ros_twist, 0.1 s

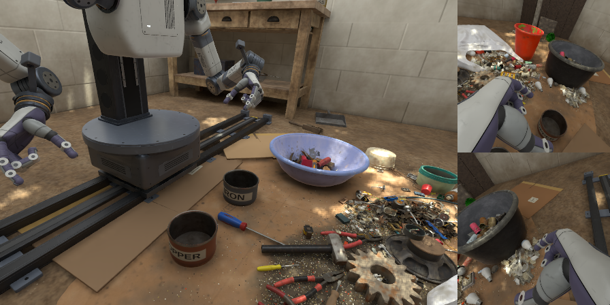R 269 -464 349, 81 9 -58, -1 -99 -16, 56, tips 15 -2 124, 15 95 125, 6 44 75, -10 40 66, -21 39 60. L 409 32 403, -26 -73 -63, -94 33 0, 56, tips 15 2 124, 15 -95 125, 6 -44 75, -10 -40 66, -21 -39 60. Base. Camera 764 -628 577, -45 79 -42, 86 51 5

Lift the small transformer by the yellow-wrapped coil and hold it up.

right_twist: {linear: {x: 0.030, y: 0.016, z: -0.019}, angular: {x: 0.98, y: -0.20, z: -0.50}}
right_gripper: {position: 0.040}
right_thumb: {thumb_x: 0.001, thumb_y: 0.043, thumb_z: 0.002}
right_index: {index_x: 0.000, index_y: -0.053, index_z: 0.001}
right_middle: {middle_x: 0.000, middle_y: 0.000, middle_z: 0.000}
right_ring: {ring_x: 0.000, ring_y: 0.000, ring_z: 0.000}
right_little: {little_x: 0.000, little_y: 0.000, little_z: 0.000}
left_twist: {linear: {x: 0.000, y: 0.000, z: 0.000}, angular: {x: 0.00, y: 0.00, z: 0.00}}
left_gripper: {position: 0.040}
left_thumb: {thumb_x: 0.001, thumb_y: -0.043, thumb_z: 0.002}
left_index: {index_x: 0.000, index_y: 0.053, index_z: 0.001}
left_middle: {middle_x: 0.000, middle_y: 0.000, middle_z: 0.000}
left_ring: {ring_x: 0.000, ring_y: 0.000, ring_z: 0.000}
left_little: {little_x: 0.000, little_y: 0.000, little_z: 0.000}
cmd_vel: {linear: {x: 0.001, y: -0.003}, angular: {z: 0.00}}
